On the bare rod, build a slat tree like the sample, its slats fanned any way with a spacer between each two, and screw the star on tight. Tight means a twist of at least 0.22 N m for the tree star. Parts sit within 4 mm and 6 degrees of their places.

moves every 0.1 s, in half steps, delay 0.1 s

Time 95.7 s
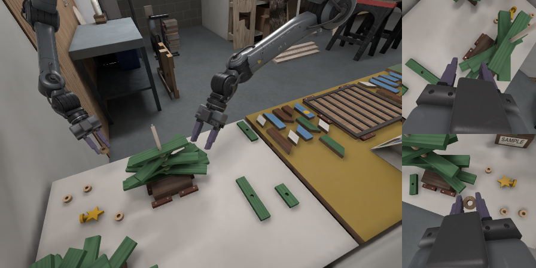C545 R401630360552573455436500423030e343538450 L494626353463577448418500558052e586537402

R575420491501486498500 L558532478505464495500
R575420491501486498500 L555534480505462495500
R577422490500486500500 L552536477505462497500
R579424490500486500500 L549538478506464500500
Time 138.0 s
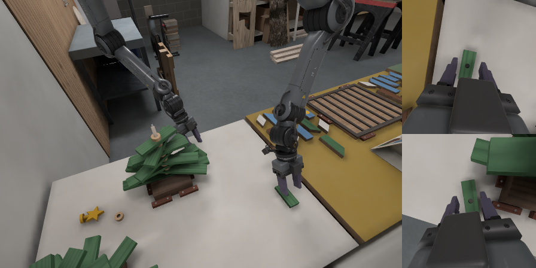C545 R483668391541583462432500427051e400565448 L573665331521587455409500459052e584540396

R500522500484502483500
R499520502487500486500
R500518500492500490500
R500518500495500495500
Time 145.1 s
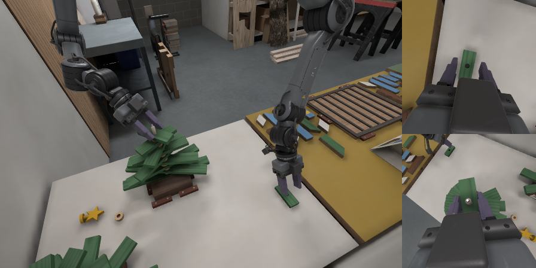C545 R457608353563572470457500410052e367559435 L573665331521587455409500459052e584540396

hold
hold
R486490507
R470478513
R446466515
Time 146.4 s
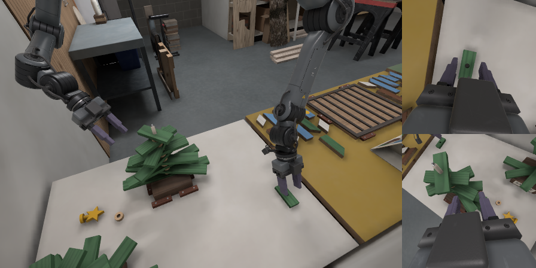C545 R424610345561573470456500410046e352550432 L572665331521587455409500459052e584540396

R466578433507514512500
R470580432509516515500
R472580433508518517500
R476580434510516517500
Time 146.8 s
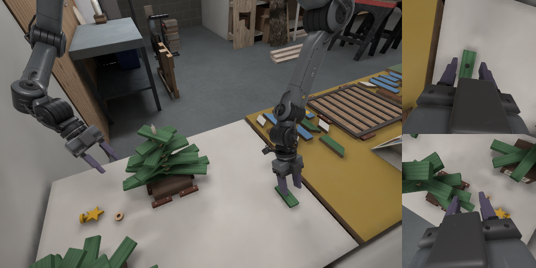C545 R417627330551580468446501416046e360555420 L573665331521587455409500459052e584540396

R480578437510516515500
R484566444507512512500
R489554458504508507500
R491538471
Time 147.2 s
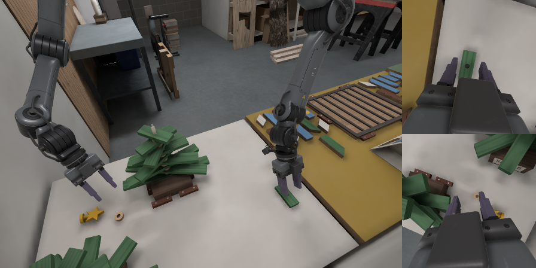C545 R413643317541586469438501421046e368557406 L573665331521587455409500459052e584540396

R494522482501502502500
R496510493
R501502498
hold
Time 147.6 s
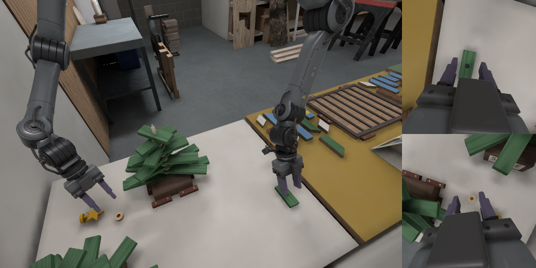C545 R412648313539587469437500422046e370557402 L573665331521587455409500459052e584540396

hold
hold
hold
R498504499 L500498500
R500512500e499512502 Le511500497
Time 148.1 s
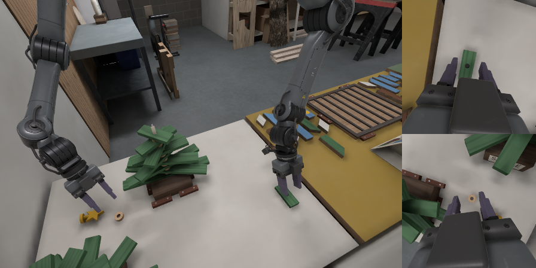C545 R412648313539587469437500422046e370557402 L573665331521587455409500459052e584540396

R500520500e499524504 Le518504496
R500528500e499530504 Le521506499
R500532500e499532502 Le520506501
R500536500e499536502 Le523508500
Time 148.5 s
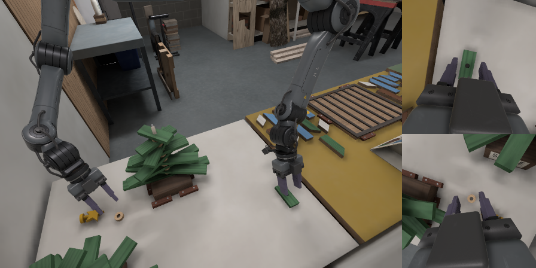C545 R412654313539587469437500422046e370563402 L573665331521587455409500459052e588541396

R500536500e499538502 Le523508498
R500536500e499536502 Le521506497
R500532500e499532502 Le518506496
R500528500e499528502 Le514506495
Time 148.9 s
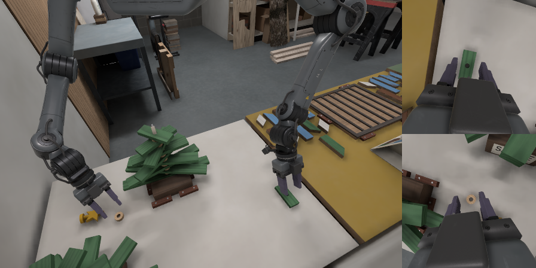C545 R412662313539587469437500422046e370571403 L573665331521587455409500459052e593543396

R500522500e499522502 L500502500e511506497
R500514500e498514501 Le507504498
R500506500
hold
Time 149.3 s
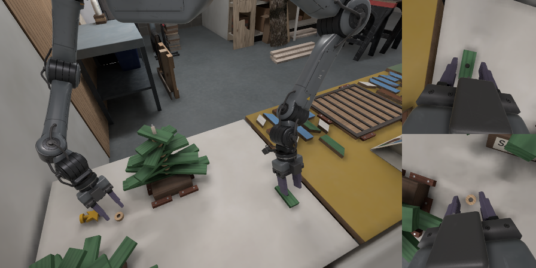C545 R412665313539587469437500422046e370574403 L573665331521587455409500459052e595543395

hold
hold
R500510500495500495500
R502518499492500490500
R502522499487500486500
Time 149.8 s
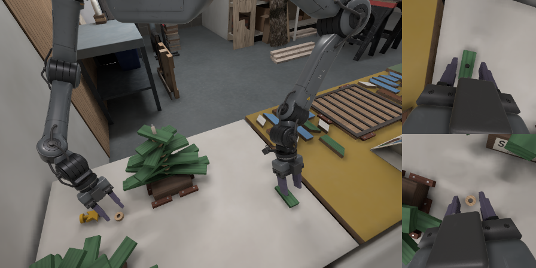C545 R412667313542584467437501422046e371575403 L573665331521587455409500459052e595543395

R501524498484500481500
R500524500486500482500
R500520500487500486500
R500520500490500491500
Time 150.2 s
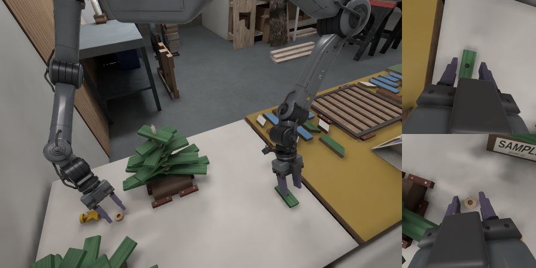C545 R412672313552574458437500422046e373575402 L573665331521587455409500459052e595543395

R499520502495500495500
R500516500
R501512498500500500460
R501508498500500500460
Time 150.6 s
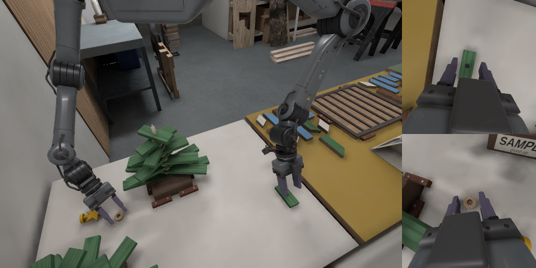C545 R412675313554572456437500422046e375575399 L573665331521587455409500459052e595543395

R500506500500500500460
hold
hold
R500500500500500500462
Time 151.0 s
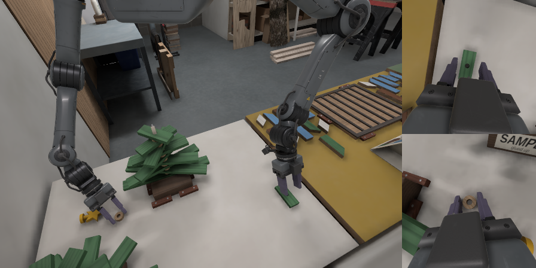C545 R412676313554572456437500422031e376575399 L573665331521587455409500459052e595543395

R500500500
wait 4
R500498500 L500502500
R500492500e499492502 Le494500500
R500484500e502482501 Le489498501
R500476500e502474501 Le484496504
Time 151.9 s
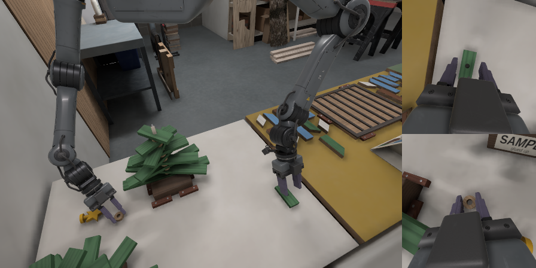C545 R412675313554572456437500422030e376573399 L573665331521587455409500459052e594543395

R500470500e500468500 Le482496504
R500466500e500464500 L500502500e479496503
R500464500e500462500 Le477494502
R500464500e502462501 Le477492502
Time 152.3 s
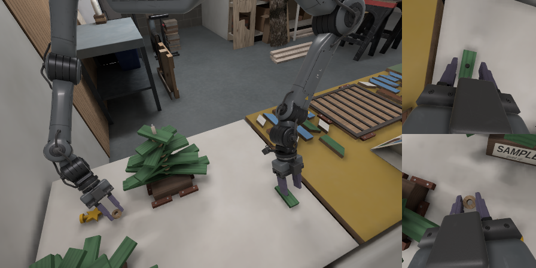C545 R412668313554572456437500422030e376566399 L573665331521587455409500459052e589542396

R500466500e502464501 Le477492500
R500470500e500468500 L500498500e480492499
R500474500e500474500 Le484492500
R500482500e500480500 L500498500e488494499
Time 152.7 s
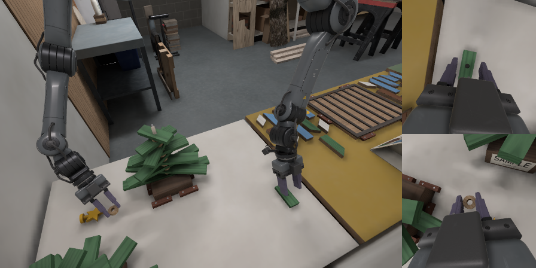C545 R412661313554572456437500422030e376559399 L573665331521587455409500459052e585540396

R502490501e500490500 Le494496500
hold
hold
hold
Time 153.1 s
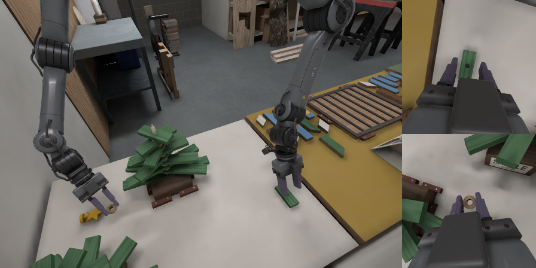C545 R413659313554572456437500422030e376558399 L573665331521587455409500459052e584540396

R500486500
R502472501
R504450507
R511426513500498500500
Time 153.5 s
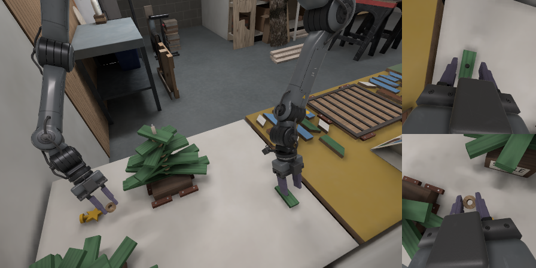C545 R413652314554572456437500422030e372558405 L573665331521587455409500459052e584540396

R520412520500496500500
R528406526501494498500
R537404533499492498500
R542408538498490499500
